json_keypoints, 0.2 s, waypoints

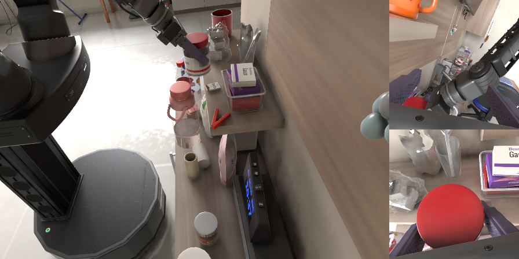R 545 34 397, 59 13 -80, 21 -98 0, 79. L 444 136 619, 22 -97 -12, -97 -23 11, 110. Camera 530 -673 766, -3 72 -70, 99 -5 -10
{"right": {"points": [474.5, 19.2, 493.2, 534.7, 82.7, 397.3, 555.7, -14.2, 397.5]}, "left": {"points": [418.1, 251.8, 633.9, 381.4, 120.6, 625.9, 507.1, 150.7, 612.2]}}

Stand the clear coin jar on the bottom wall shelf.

{"right": {"points": [522.8, 32.9, 484.5, 584.3, 91.4, 388.7, 602.4, 4.0, 388.4]}, "left": {"points": [417.4, 251.2, 634.3, 380.8, 119.9, 626.2, 506.5, 150.1, 612.6]}}
